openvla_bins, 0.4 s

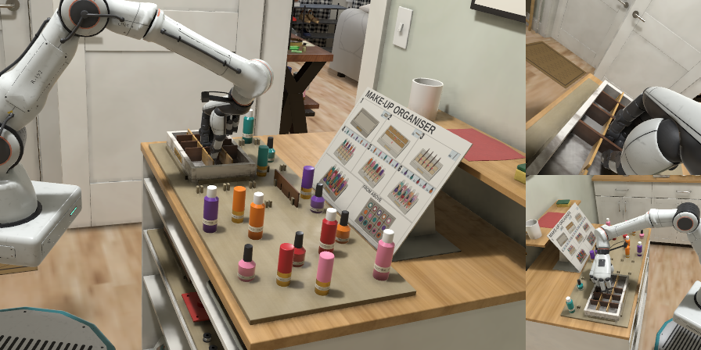R -140 -64 1652, -17 89 42, -42 -46 79, 0, tips 21 54 176, 33 77 178, 9 75 178, -14 61 80, -31 59 73. Camera 668, 8 -91 -40

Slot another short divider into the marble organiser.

128 127 127 128 128 128 14 128 123 129 128 132 128 128 133 129 128 128 128 128 128 128
